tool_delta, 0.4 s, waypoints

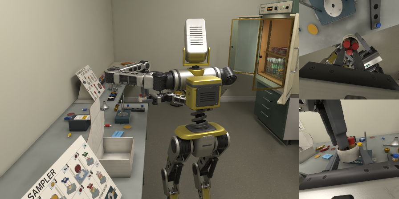R -57 549 1732, -94 0 -35, -35 0 94, 57. L -41 505 1724, 0 100 -1, 54 1 84, 26. Base. Camera 687, 0 30 95, 100 1 0

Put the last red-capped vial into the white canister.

R501500500500500500490 L518486440500500490534 B500500500
